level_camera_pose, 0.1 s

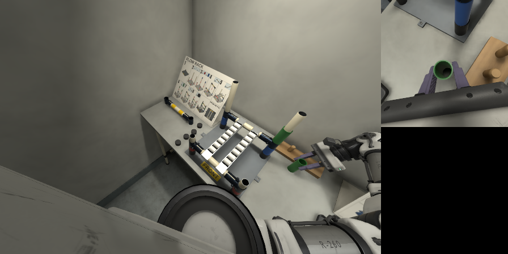R 500 554 242, -61 79 2, 4 0 100, 34. Base. Camera 621, 0 77 64, 100 0 0
R625638310439579502504500600034 B500500500

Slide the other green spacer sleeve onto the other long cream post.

R625631310439579503505500600023
